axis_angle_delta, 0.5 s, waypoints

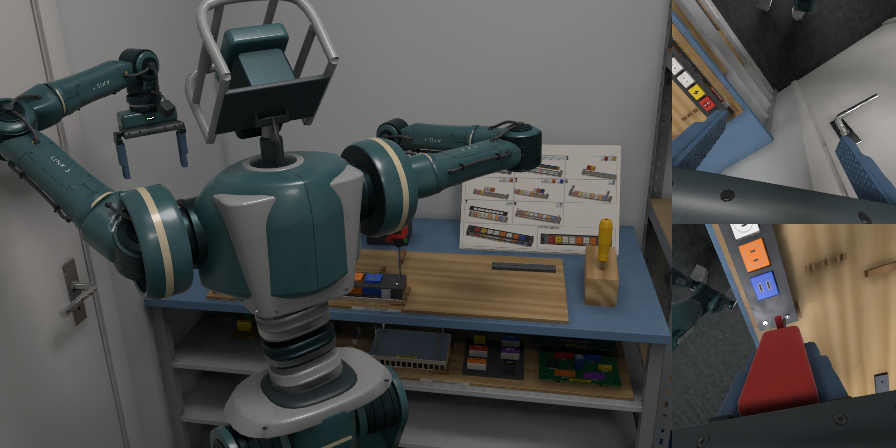R 291 -414 207, -3 0 -100, 68 -73 -2, 42. L 402 105 418, 0 0 -100, 0 100 0, 110. Base. Camera -1010 446 836, 82 -44 -38, -49 -87 -6

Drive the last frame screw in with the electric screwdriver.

right position: 0.3 -0.2 -0.8; rotation: -0.07 -1.00 -0.05 1.8; gripper: 3.2
left position: 0.2 -0.2 0.0; rotation: 0.76 0.65 -0.01 0.1
base: 0.0 0.0 0.0
